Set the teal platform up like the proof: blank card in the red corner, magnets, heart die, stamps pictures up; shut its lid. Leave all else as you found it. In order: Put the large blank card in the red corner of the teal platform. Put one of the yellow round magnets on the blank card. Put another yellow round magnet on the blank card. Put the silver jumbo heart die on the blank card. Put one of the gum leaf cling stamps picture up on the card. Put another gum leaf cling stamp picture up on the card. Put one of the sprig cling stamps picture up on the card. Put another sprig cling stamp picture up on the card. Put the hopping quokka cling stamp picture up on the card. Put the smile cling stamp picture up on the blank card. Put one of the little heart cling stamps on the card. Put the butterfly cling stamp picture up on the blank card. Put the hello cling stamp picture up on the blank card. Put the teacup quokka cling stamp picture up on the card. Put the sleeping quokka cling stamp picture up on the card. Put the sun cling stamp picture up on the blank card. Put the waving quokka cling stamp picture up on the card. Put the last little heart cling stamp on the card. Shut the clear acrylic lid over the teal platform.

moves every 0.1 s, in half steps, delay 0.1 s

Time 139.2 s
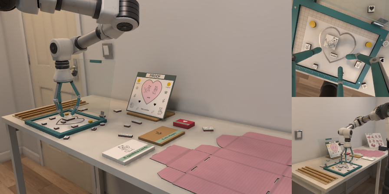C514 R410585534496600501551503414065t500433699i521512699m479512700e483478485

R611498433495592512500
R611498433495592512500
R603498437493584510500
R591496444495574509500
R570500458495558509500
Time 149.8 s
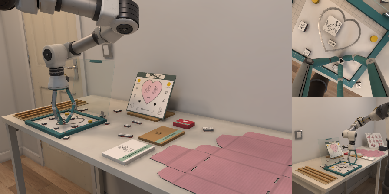C514 R404592526500600500576500435015t500488699i513507699m487507699e479487491

R499512499
R499506499
hold
hold
hold
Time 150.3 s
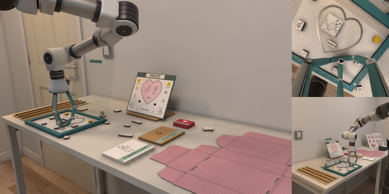C514 R404594526500600501577500436015t500488699i513507699m487507699e479488491

Rt500503499i494497498m505497498
Rt500501500i498499500m502499500
Rt500499500i501500500m499500500
Rt500499500i501501500m499501500
Rt500498500i502501500m499501500
Rt500497500i502501500m498501500
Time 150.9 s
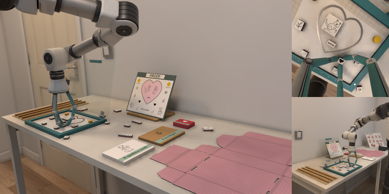C514 R404594526500600501577500436018t500487699i515507700m486508700e479488491

Rt500497500i502501500m498502500
Rt500497500i501501500
Rt500497500i500501500
hold
R497496497
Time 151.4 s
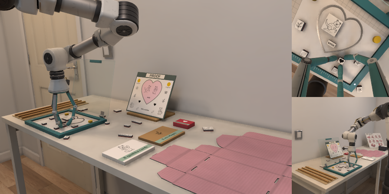C514 R404594526500600501577500436025t500481699i517509700m484510700e479488491

R497484497
R496468502500504500500
R490448520503522500500
R480438544507546501500
R467452573511574502500
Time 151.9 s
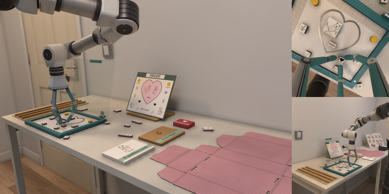C514 R403588529500600502570502428025t500481699i517509700m483510700e479486492

R458476594514596505500
R452498607515610508500
R451508612518616510500
R452512607516618512500e457554548
R454512602518618513500
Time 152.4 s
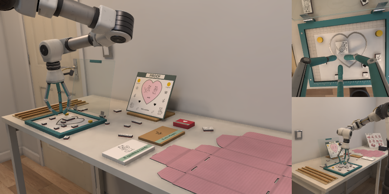C514 R395586551500599512503512401025t500481699i517509700m483510700e471497501

R463510583518616513500
R472508555518616513500
R488504508522614514500
R504498463529610518500
R525496409540598525500
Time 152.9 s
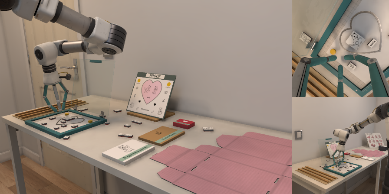C514 R390588562504597522435520427025t500481699i517509700m483510700e465505506

R540494369544586532500
R550494346537578536500
R552494340525574538500e574402397
R549496359512568535500e555406423
R533498406503546524500
